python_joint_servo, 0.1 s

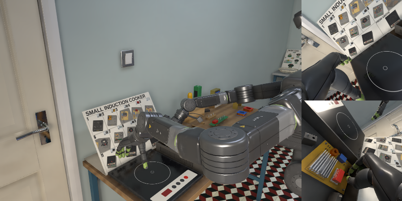R joints 73 -3 -84 51 86 -45 -46, 554 156 42, 25 1 -97, 1 100 1, 2, tips 15 36 124, 15 62 126, 7 44 74, -10 40 66, -21 39 59. L joints 54 87 -60 104 72 -47 24, 452 471 134, 1 0 -100, -100 -1 -1, 96, tips 15 12 123, 21 -106 124, 4 -106 125, -13 -107 122, -28 -104 102. Torso joints 285. Base. Camera -135 940 627, 69 -65 -32, -69 -72 -2
right.servo_j([1.273, -0.052, -1.470, 0.898, 1.494, -0.785, -0.812])
right.gripper.move(0.002)
right.move_thumb(0.015, 0.036, 0.124)
right.move_index(0.015, 0.062, 0.126)
right.move_middle(0.007, 0.044, 0.074)
right.move_ring(-0.010, 0.040, 0.066)
right.move_little(-0.021, 0.039, 0.059)
left.servo_j([0.937, 1.526, -1.041, 1.820, 1.258, -0.820, 0.411])
left.gripper.move(0.096)
left.move_thumb(0.015, 0.012, 0.123)
left.move_index(0.021, -0.106, 0.124)
left.move_middle(0.004, -0.106, 0.125)
left.move_ring(-0.013, -0.107, 0.122)
left.move_little(-0.028, -0.104, 0.102)
torso.move(0.285)
base.move(0.000, 0.000, 0.000)

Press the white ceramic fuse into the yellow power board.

right.servo_j([1.307, -0.014, -1.496, 1.000, 1.417, -0.786, -0.607])
right.gripper.move(0.005)
right.move_thumb(0.015, 0.036, 0.125)
right.move_index(0.014, 0.069, 0.127)
right.move_middle(0.007, 0.044, 0.073)
left.servo_j([0.937, 1.527, -1.040, 1.823, 1.257, -0.821, 0.413])
